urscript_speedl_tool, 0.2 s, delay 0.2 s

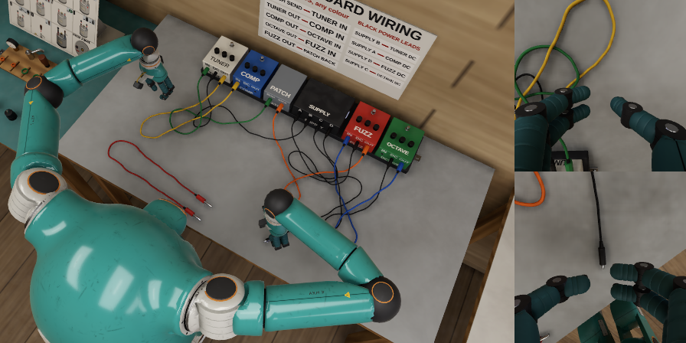R 92 1187 338, 1 100 0, 36 0 -93, 19, tips 0 -19 129, 12 18 130, -12 18 131. L -270 1166 794, 0 100 1, -84 -1 55, 22, tips 0 20 145, 12 -19 147, -12 -19 147. Base. Camera 2087, 4 91 40, 100 -4 0

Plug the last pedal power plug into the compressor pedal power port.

speedl(in_tool([0.000, 0.000, 0.000, 0.00, 0.00, 0.00]), a=5) # right
rq_move(215) # right
set_thumb([0.000, 0.000, 0.000]) # right
set_index([0.000, 0.000, 0.000]) # right
set_middle([0.000, 0.000, 0.000]) # right
speedl(in_tool([0.000, 0.000, 0.000, 0.00, 0.00, 0.00]), a=5) # left
rq_move(211) # left
set_thumb([0.000, 0.000, 0.000]) # left
set_index([0.000, 0.000, 0.000]) # left
set_middle([0.000, 0.000, 0.000]) # left
set_base([0.011, -0.005, 0.00])
